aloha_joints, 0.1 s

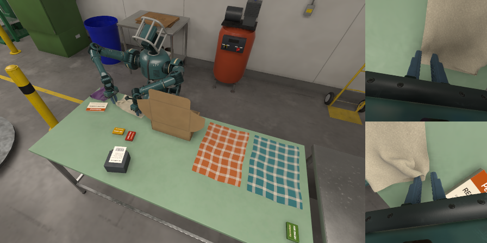R joints 128 36 -133 106 -61 63 152, 448 -171 853, 1 8 -100, 98 -18 -1, 20. L joints 114 22 -118 87 119 -70 -46, 495 81 852, -3 -10 -100, -98 18 1, 20. Torso joints 247. Base. Camera 1314 737 1857, -64 -23 -74, -36 93 2
[1.993, 0.391, -2.063, 1.522, 2.072, -1.229, -0.799, 0.18, 2.231, 0.626, -2.313, 1.842, -1.066, 1.102, 2.656, 0.18, 0.247, 0.000, 0.000, 0.000]

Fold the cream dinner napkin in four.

[2.000, 0.386, -2.049, 1.498, 2.081, -1.253, -0.810, 0.18, 2.242, 0.627, -2.301, 1.820, -1.047, 1.129, 2.638, 0.18, 0.247, 0.000, 0.000, 0.000]
